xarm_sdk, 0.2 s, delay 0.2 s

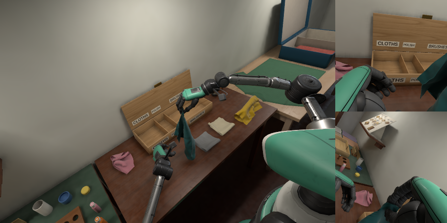R 575 -50 1154, 25 35 -90, 51 75 43, 0, tips 16 45 122, 21 57 125, 5 56 124, -12 53 122, -27 55 109. L 568 74 978, 16 -68 -71, -98 -17 -6, 34, tips 15 -22 124, 21 -71 125, 4 -71 125, -12 -72 122, -28 -74 109. Base. Camera 97 329 1692, 65 -40 -65, -62 -77 -15
right.set_servo_cartesian([575.4, -50.5, 1154.3, 154.5, 0.5, 145.4])
right.set_gripper_position(0)
right.move_thumb(15.6, 45.3, 121.6)
right.move_index(21.4, 57.0, 124.8)
right.move_middle(4.6, 55.7, 123.9)
right.move_ring(-12.3, 53.2, 121.9)
right.move_little(-27.2, 54.8, 109.0)
left.set_servo_cartesian([568.4, 73.6, 978.1, -174.9, -44.2, -83.8])
left.set_gripper_position(304)
left.move_thumb(14.9, -21.9, 124.4)
left.move_index(20.8, -71.3, 125.5)
left.move_middle(4.0, -71.3, 125.3)
left.move_ring(-12.3, -71.6, 121.6)
left.move_little(-28.0, -74.0, 109.5)
base.move(0.0, 0.0, 0.0)

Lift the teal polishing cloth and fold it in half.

right.set_servo_cartesian([575.3, -50.4, 1154.3, 154.6, 0.5, 145.4])
right.move_thumb(17.2, 56.8, 116.3)
right.move_index(20.5, 47.6, 120.7)
right.move_middle(4.7, 52.7, 122.5)
right.move_ring(-12.4, 53.8, 121.9)
right.move_little(-27.1, 54.8, 109.0)
left.set_servo_cartesian([572.6, 58.3, 986.2, -177.1, -56.4, -72.5])
left.set_gripper_position(251)
left.move_thumb(14.9, -24.7, 123.9)
left.move_index(20.8, -69.6, 125.0)
left.move_middle(3.9, -70.3, 124.8)
left.move_ring(-12.3, -70.7, 121.6)
left.move_little(-28.0, -73.1, 109.4)
base.move(0.0, 0.1, 0.0)
